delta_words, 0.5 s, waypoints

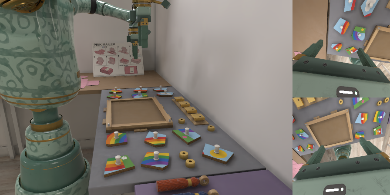R -13 43 829, 0 100 0, 12 0 -99, 110. L -68 136 1300, 0 100 0, 12 0 -99, 110. Base. Camera 357, 0 29 96, 100 1 0

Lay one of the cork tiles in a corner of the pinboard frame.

R left 1 tipaway 0 L left 1 tipaway 0 B521506519
